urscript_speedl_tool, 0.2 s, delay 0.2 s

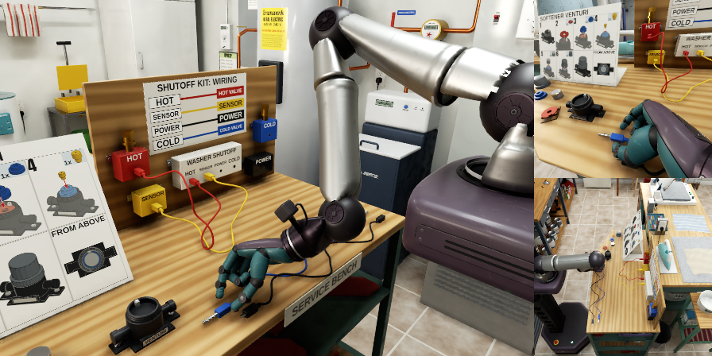R -58 438 538, -47 76 -44, -68 0 73, 15, tips 15 26 124, 15 68 125, 6 43 74, -10 40 66, -22 39 60. Base. Camera 467, 1 37 93, 100 -2 0

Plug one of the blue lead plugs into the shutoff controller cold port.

speedl(in_tool([-0.002, 0.002, 0.004, 0.00, 0.00, 0.00]), a=5)
rq_move(238)
set_thumb([0.000, 0.008, 0.000])
set_index([0.000, -0.011, 0.000])
set_middle([0.000, 0.000, 0.000])
set_ring([0.000, 0.000, 0.000])
set_little([0.000, 0.000, 0.000])
set_base([0.000, 0.000, 0.00])
